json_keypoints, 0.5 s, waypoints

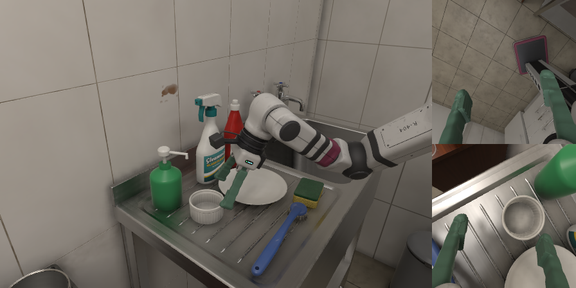R 514 -371 103, 43 0 -90, 0 -100 0, 100. L 271 287 371, 0 0 -100, 0 -100 0, 100. Camera 594 198 499, -10 -89 -44, -99 10 1
{"right": {"points": [461.5, -370.9, 211.1, 513.3, -311.0, 102.8, 513.7, -431.0, 103.1]}, "left": {"points": [271.1, 287.4, 491.0, 271.0, 227.5, 371.0, 271.0, 347.5, 371.0]}}

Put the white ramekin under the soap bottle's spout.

{"right": {"points": [474.3, -368.0, 185.9, 526.9, -328.0, 78.0, 526.8, -408.0, 78.0]}, "left": {"points": [270.7, 287.3, 491.2, 270.7, 227.3, 371.2, 270.7, 347.3, 371.2]}}
